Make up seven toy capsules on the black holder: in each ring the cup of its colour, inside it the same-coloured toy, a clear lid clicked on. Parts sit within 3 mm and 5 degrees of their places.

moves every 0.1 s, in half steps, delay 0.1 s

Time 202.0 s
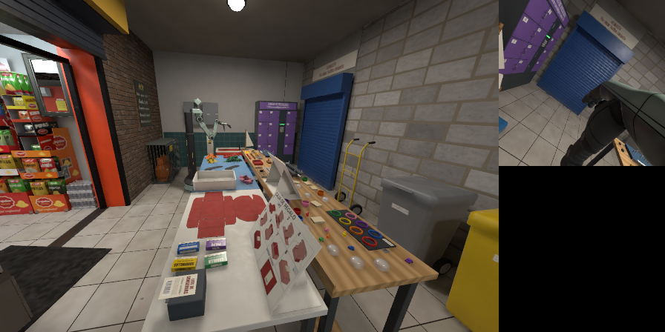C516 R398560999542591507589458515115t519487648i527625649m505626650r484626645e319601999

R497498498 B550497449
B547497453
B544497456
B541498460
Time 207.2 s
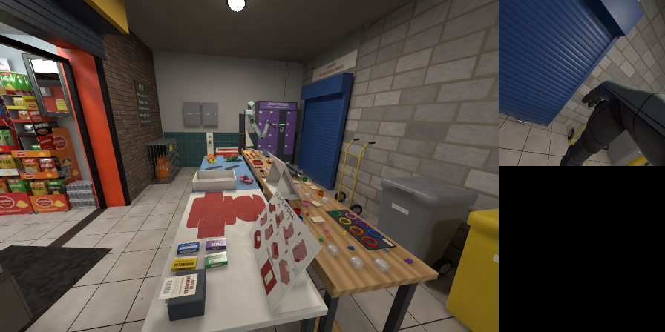C516 R652560999542591493589458485115t519487648i527625649m505626650r484626645e570601999

B549500500
B546500500
B543500500
B539500500
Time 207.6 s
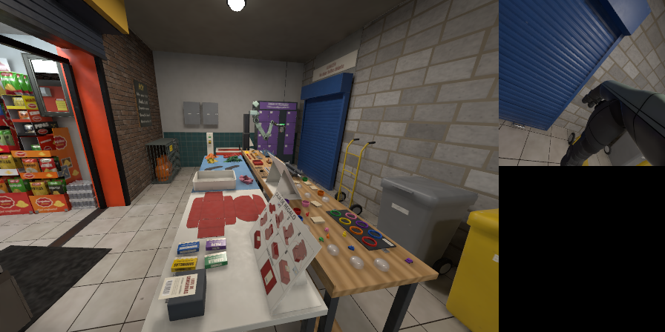C516 R672560999542591493590458486115t519487648i527625649m505626650r484626645e591601999

B536500499
B533500499
B530500500
B526500500
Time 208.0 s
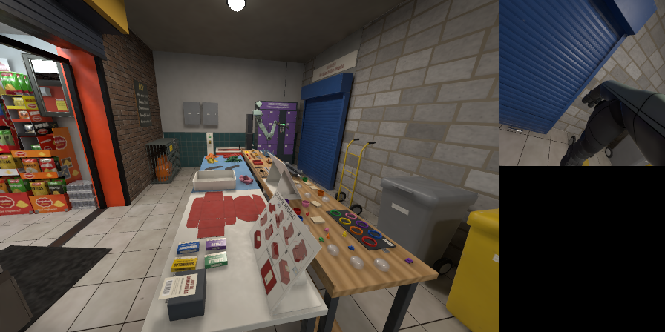C516 R687560999542591493589458485115t519487648i527625649m505626650r484626645e605601999

B522500500
B519500500
B515500501
B511500501
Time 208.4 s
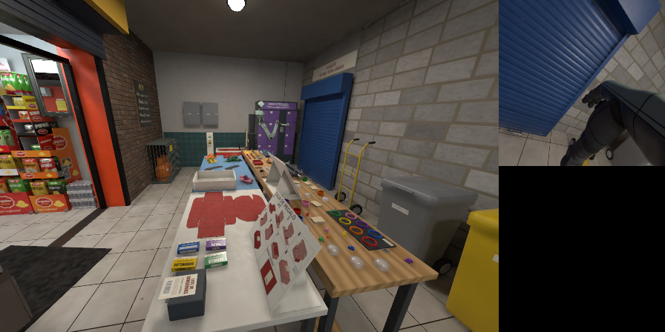C516 R696560999542591493589458485115t519487648i527625649m505626650r484626645e614601999

B507500501
hold
hold
hold
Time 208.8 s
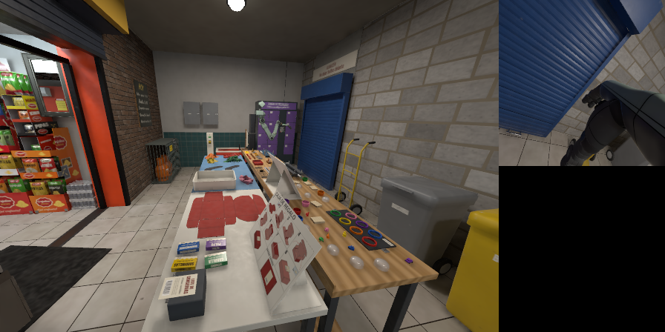C516 R697560999542591493589458485115t519487648i527625649m505626650r484626645e615601999

hold
hold
hold
B502500498
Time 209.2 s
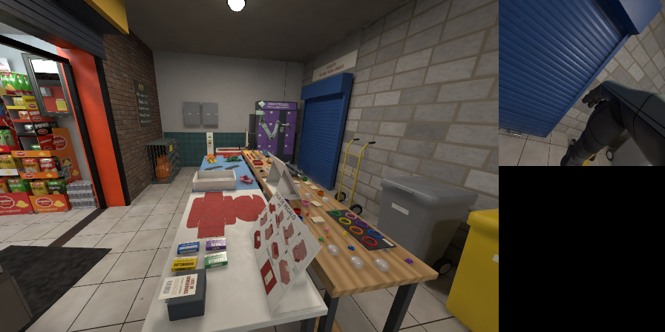C516 R697560999542591493589458485115t519487648i527625649m505626650r484626645e615601999

B505500494
B509500489
B514500483
B519500478
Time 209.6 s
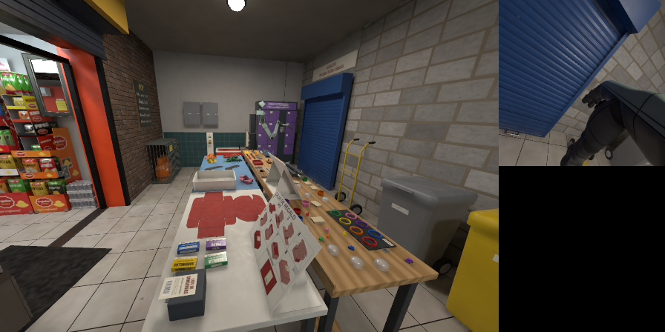C516 R701560999542591492589458483115t519487648i527625649m505626650r484626645e619601999

B523499474
R501500498 B526499469
B530499466
R501500498 B534499462
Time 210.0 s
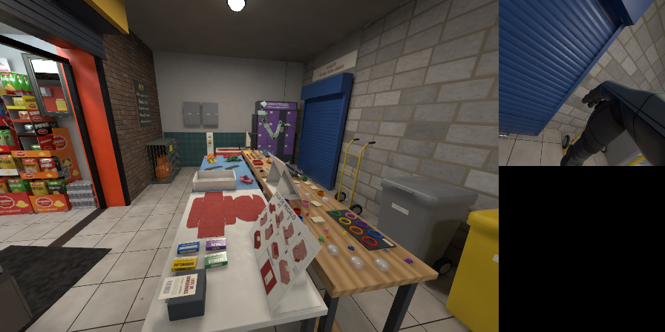C516 R712560999541591488587458475115t519487648i527625649m505626650r484626645e631601999

B538498458
B541498454
B544498452
B547498448
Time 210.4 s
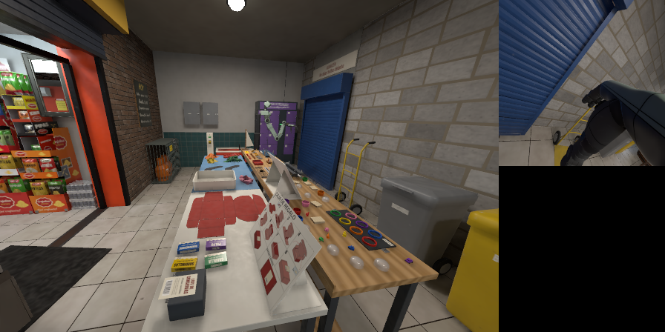C516 R727560999538591482583458463115t519487648i527625649m505626650r484626645e648601999

R499500497 B550497444
B553497441
B555497440
B557497438
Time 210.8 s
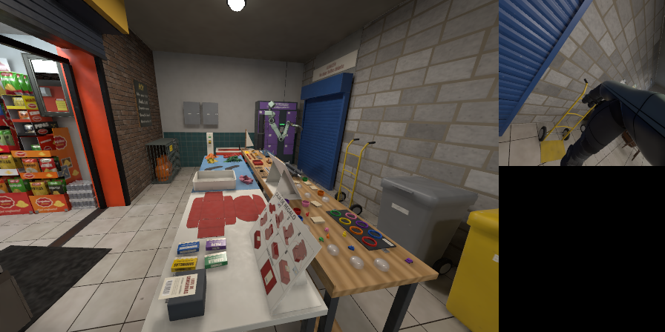C516 R741560999535591476575458449115t519487648i527625649m505626650r484626645e668601999

B558496436
B560496433
B561496433
B562496432
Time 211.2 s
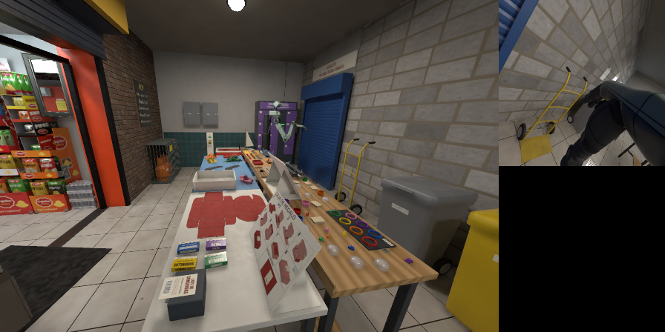C516 R750560999529591469562458434115t519487648i527625649m505626650r484626645e686601999

B563496431
B563496431
B563496431
B562496432
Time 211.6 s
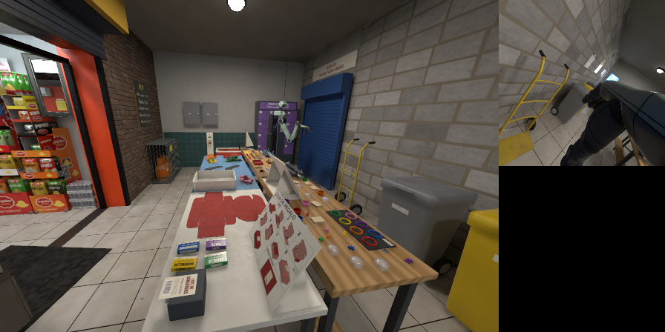C516 R752560973522591464547458422115t519487648i527625649m505626650r484626645e700601999

B561496432
B560496433
B559496435
B558496437
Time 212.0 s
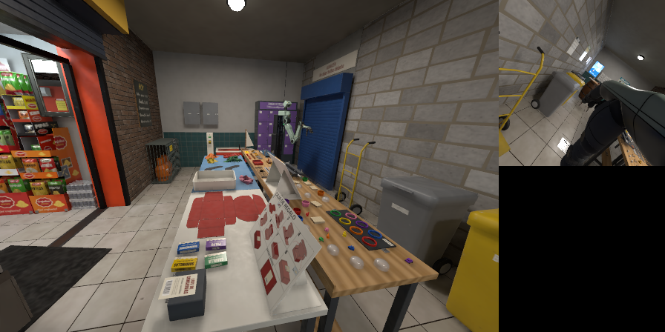C516 R745560935514591460530458414115t519487648i527625649m505626650r484626645e708601999

B556496439
B554496441
B551496444
B549497448
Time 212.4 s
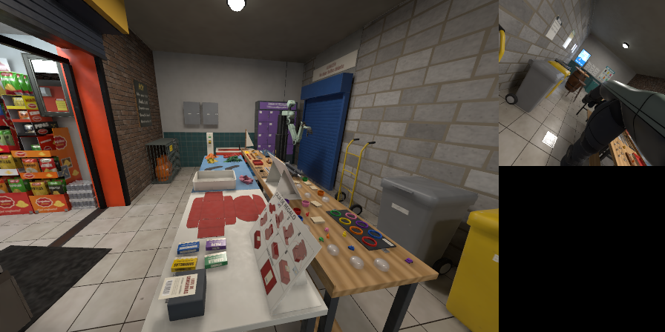C516 R732560902506591458513458410115t519487648i527625649m505626650r484626645e709601980

B546497452
B543497454
B539497458
B535498463
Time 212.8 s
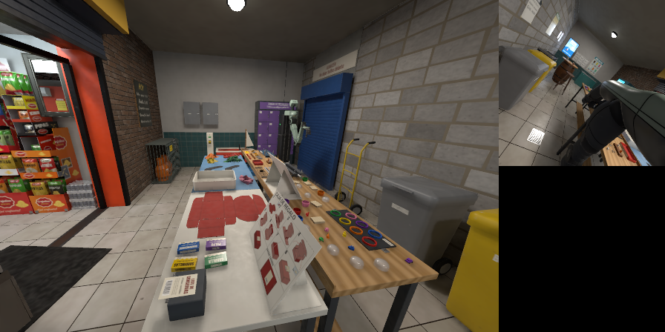C516 R718560878499591458499458409115t519487648i527625649m505626650r484626645e706601959

R501498503 B532498467
B528498471
B524498477
B520499482
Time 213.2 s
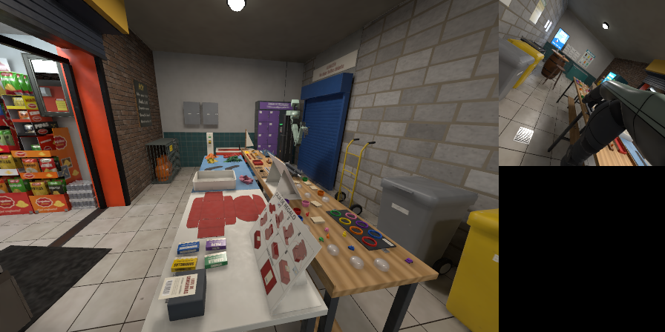C516 R706560863495591458490458410115t519487648i527625649m505626650r484626645e703601945

R501500503 B517499487
B512499490
B507499493
B503499496
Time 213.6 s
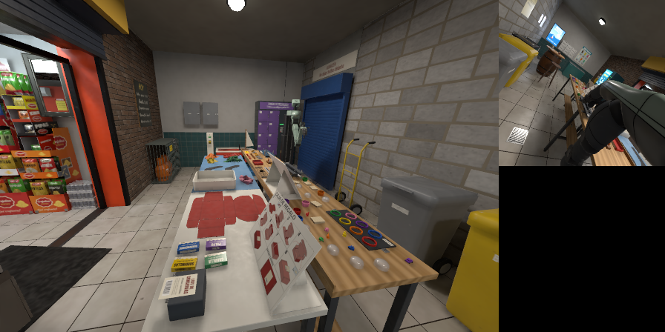C516 R702560857494591458487458410115t519487648i527625649m505626650r484626645e702601939

B502499498
B504499498
R501500498 B508499498
B512499500
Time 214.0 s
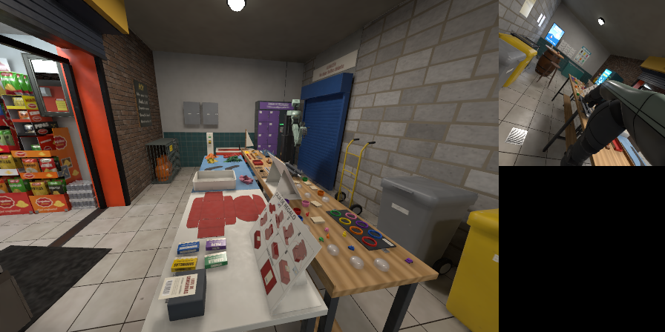C516 R701560856493591458486458411115t519487648i527625649m505626650r484626645e701601937

B515499503
B518499505
B522499506
B525500507
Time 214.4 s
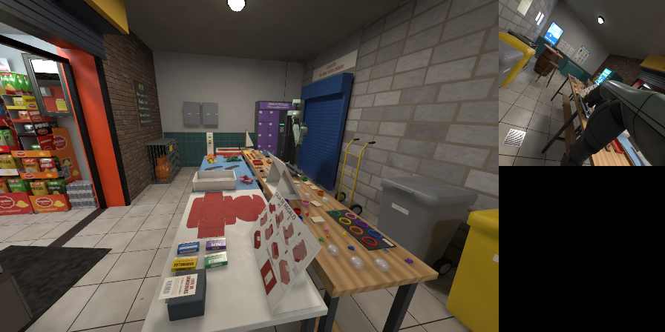C516 R701560848493591458485458411115t519487648i527625649m505626650r484626645e702601929

B529500509
B532500510
B535501510
B538501510
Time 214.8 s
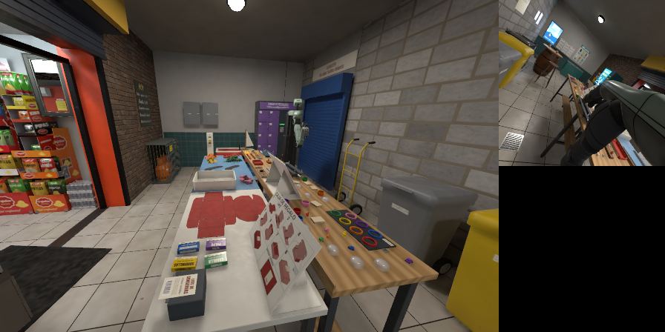C516 R704560834493591458485458411115t519487648i527625649m505626650r484626645e705601916

B541501508
B544501507
B547501506
B549502506
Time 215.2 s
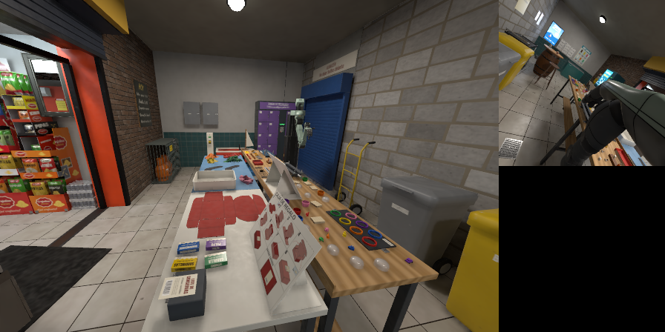C516 R708560815493591458486458411115t519487648i527625649m505626650r484626645e709601897

B552502505
B554502502
B556501500
B558501500
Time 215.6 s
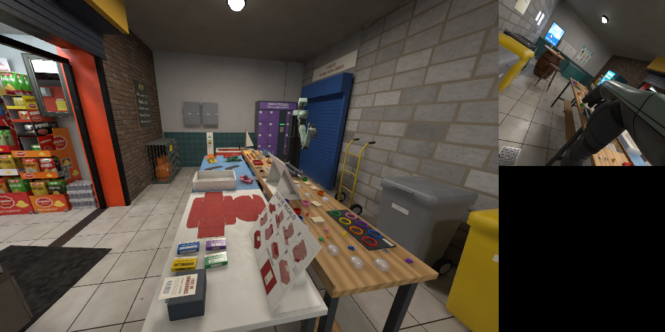C516 R714560792493591458486458410115t519487648i527625649m505626650r484626645e714601874

B560501500
B561501499
B562501498
B564501498
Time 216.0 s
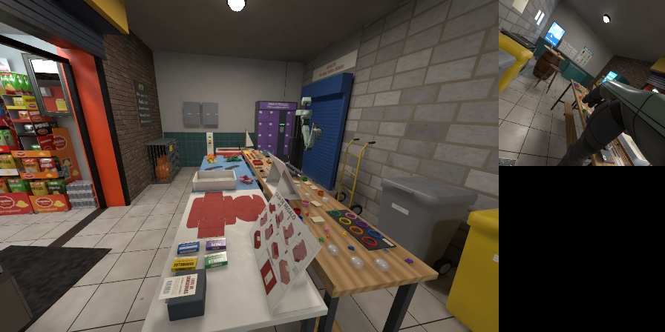C516 R720560765494591458487458410115t519487648i527625649m505626650r484626645e720601847

B565501498
B566501498
B566501498
B567501498
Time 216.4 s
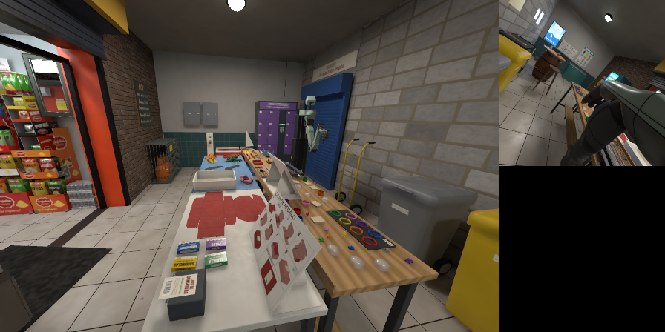C516 R726560737494591458487458410115t519487648i527625649m505626650r484626645e726601818

B567501498
B567500498
B566500497
B567500499
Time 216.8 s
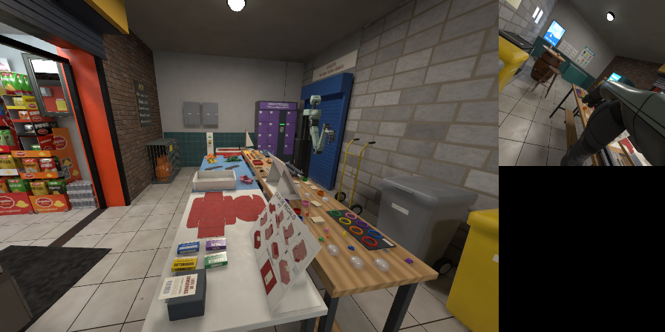C516 R731560707493591458486458410115t519487648i527625649m505626650r484626645e731601789

B567500500
B566500500
B564500500
B563500500
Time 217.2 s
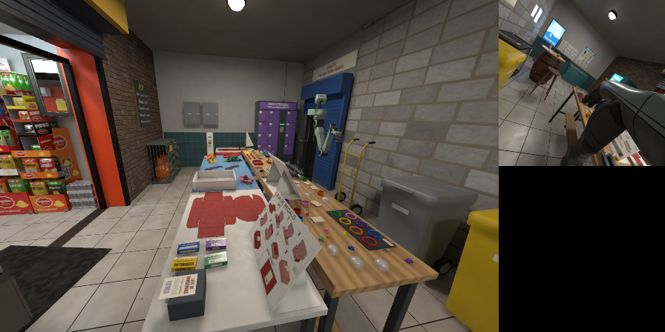C516 R737560678493591458487458410115t519487648i527625649m505626650r484626645e737601760

B562500500
B561500500
B559500500
B558500500
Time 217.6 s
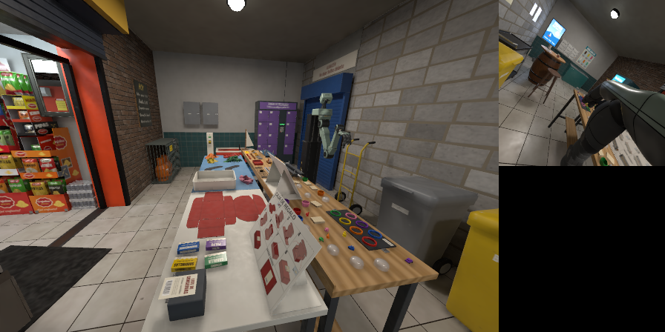C516 R742560652493591458486458410115t519487648i527625649m505626650r484626645e742601734

B556500500
B553500500
B550500500
B548500500
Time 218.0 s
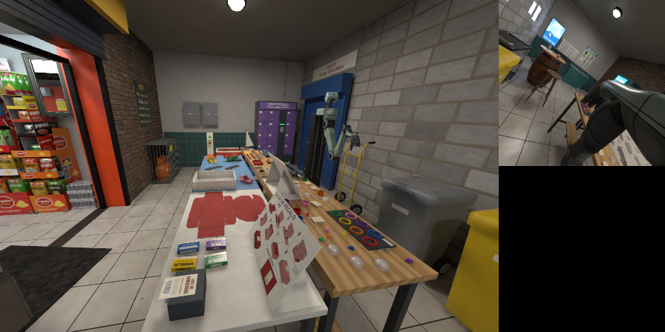C516 R747560629493591458487458410115t519487648i527625649m505626650r484626645e747601711

B546500500
B544500500
B540500500
B537500500
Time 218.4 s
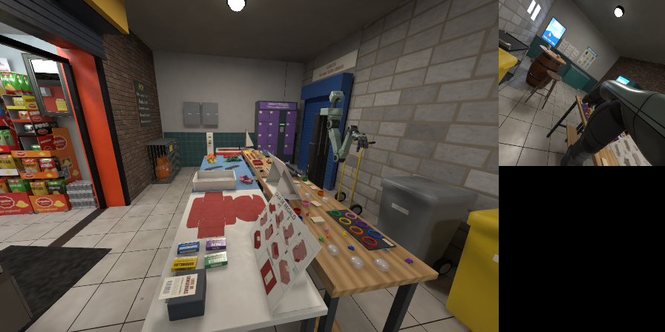C516 R751560609493591458487458410115t519487648i527625649m505626650r484626645e751601691

B534500500
B532500499
B528500499
B525500500
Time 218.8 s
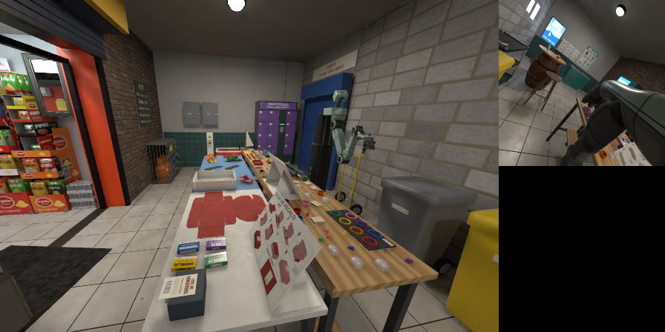C516 R753560596493591458486458410115t519487648i527625649m505626650r484626645e753601678

B521500501
B519500502
B515500501
B511500500
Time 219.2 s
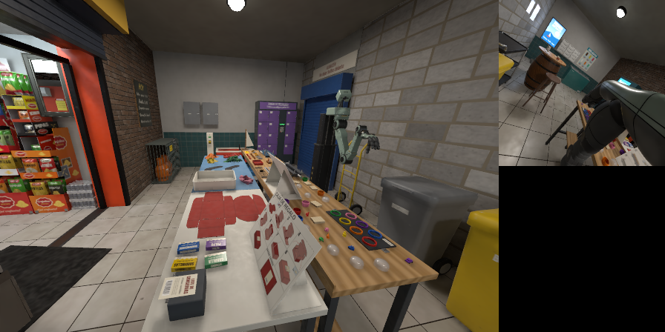C516 R757560588493591458487458410115t519487648i527625649m505626650r484626645e754601670

B507500500
B503500500
hold
hold
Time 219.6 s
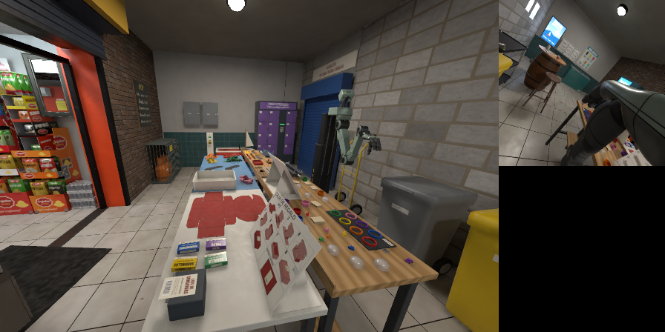C516 R755559587493590458486457411115t519487648i527625649m505626650r484626645e752601667

hold
hold
hold
hold
